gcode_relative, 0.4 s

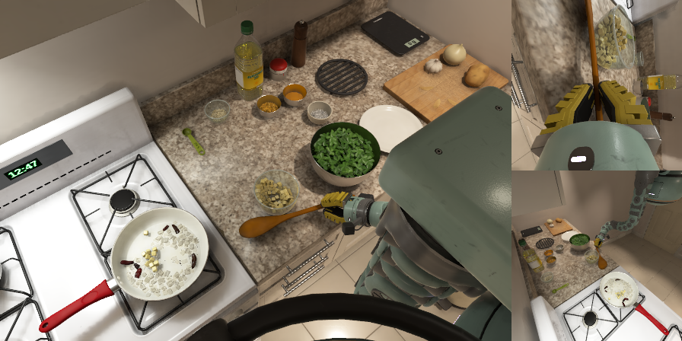R 497 -147 56, 79 36 -50, 55 -4 84, 5. Camera 225 259 935, 46 -30 -84, -58 -81 -2

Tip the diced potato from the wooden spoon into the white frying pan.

G91 G1 X-0.1 Y-2.9 Z-19.6 A5.7 B2.1 C-0.5 S0.2
